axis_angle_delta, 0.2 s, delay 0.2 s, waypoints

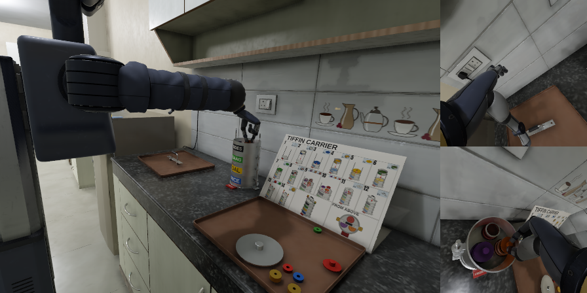R 691 -62 231, -1 0 -100, 79 -62 0, 2, tips 15 34 125, 16 56 126, 6 45 63, -10 43 56, -22 41 51. L 590 355 318, 17 0 -98, -98 3 -17, 96, tips 15 37 106, 21 -130 107, 4 -131 108, -13 -131 105, -30 -124 84. Base. Camera -25 -742 426, 61 76 -23, 78 -62 4

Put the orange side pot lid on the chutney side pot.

right position: 0.0 0.0 -0.5; rotation: 0.17 -0.94 0.28 0.1; gripper: 0.0; thumb: 0.2 1.8 -0.6; index: 0.3 -1.8 -0.8; middle: 0.0 -0.1 0.0; ring: 0.0 0.0 0.0; little: 0.0 0.0 0.0
left position: -0.1 0.0 -0.1; thumb: -0.1 0.0 -0.1; index: 0.0 0.0 0.0; middle: 0.1 0.0 0.0; ring: 0.0 0.0 0.0; little: 0.0 0.0 0.0
base: 0.0 0.0 0.0
